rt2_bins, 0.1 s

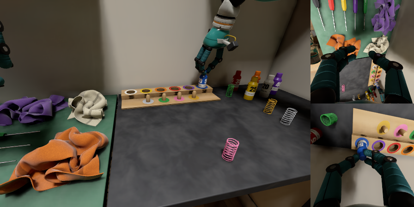R 652 -339 95, 25 3 -97, -14 99 0, 9, tips 0 -14 145, 12 11 146, -12 12 146. L 445 160 183, 34 -2 -94, 94 -6 34, 30, tips 0 24 145, 12 -24 146, -12 -23 146. Base. Head -14 29. Camera 191 -22 233, 85 -22 -48, -25 -97 0

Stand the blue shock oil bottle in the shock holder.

0 128 128 128 128 128 128 234 128 126 129 128 130 128 128 130 128 128 128 128 128 128 128 195 128 128 128 128 128 128 128 128 128 128 128 128 128 128
